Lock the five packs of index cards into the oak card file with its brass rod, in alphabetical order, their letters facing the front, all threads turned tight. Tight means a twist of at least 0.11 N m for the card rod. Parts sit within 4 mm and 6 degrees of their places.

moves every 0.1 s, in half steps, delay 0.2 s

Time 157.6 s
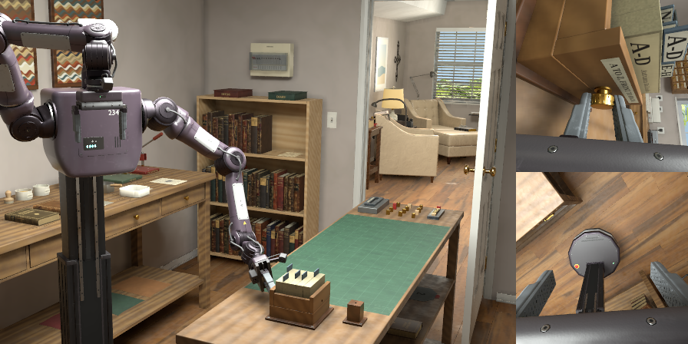C511 R395556668500600500417500445110e320487687 L514682716535539415478415452025e477589809

L501502503584502459500
L500502504586502460500
L502502505589502458500
L502502505589502458500
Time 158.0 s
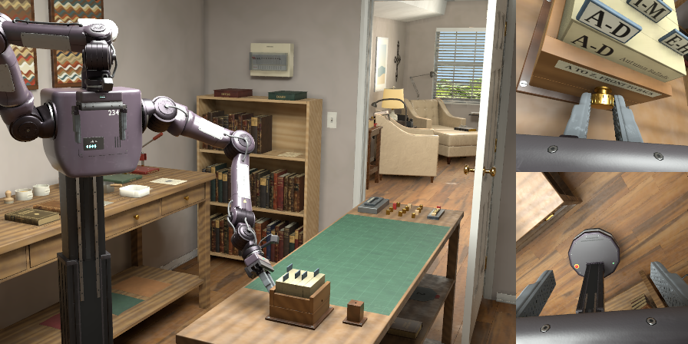C511 R395557667500600500417500445110e320487687 L515682716552570451459470414025e482580807

L502498505589502458500
L502498505589502458500
L503496504584502459500
L503496504577502462500
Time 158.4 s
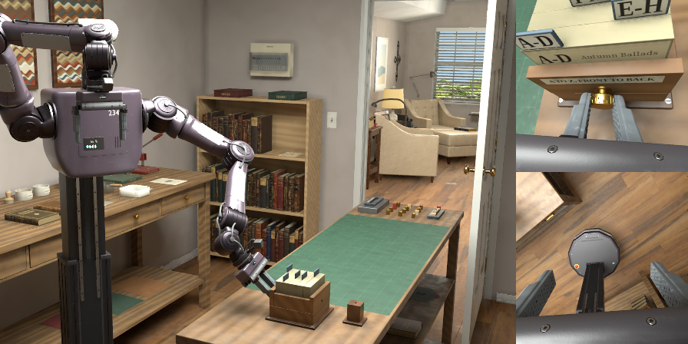C511 R395557667500600500417500445110e320487687 L515682718576565500462545419025e479591788

L503496504574502465500
L501494503567500468500
L498492499553500474500
L498494499530500487500
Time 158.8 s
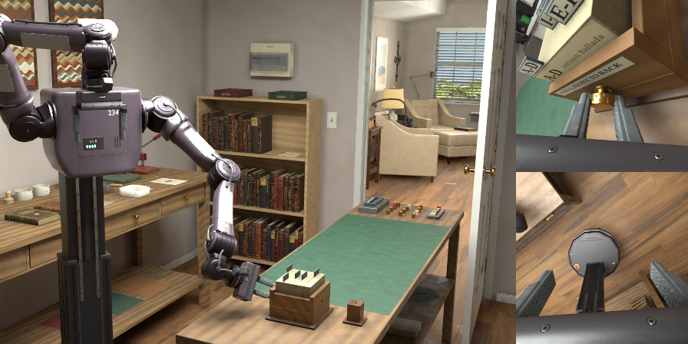C511 R395556668500600500417500445110e320487687 L516682719589534528480588457025e467601767

hold
hold
hold
L500498500518502492500e466506458
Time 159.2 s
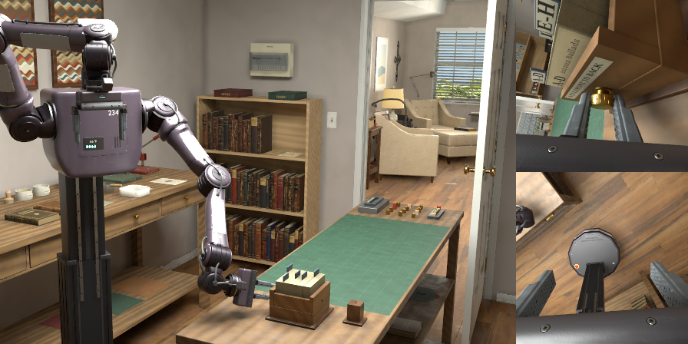C511 R395557667500600500417500445110e320487687 L515681718591526532485594468025e463603762

L500496500531502485500
L498496499522500489500
hold
hold
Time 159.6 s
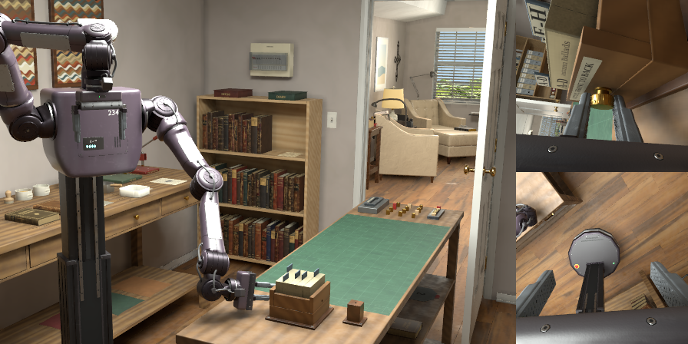C511 R395557667500600500417500445110e320487687 L515681719593515535491598482025e456604754

hold
L500498500501500498518
hold
hold
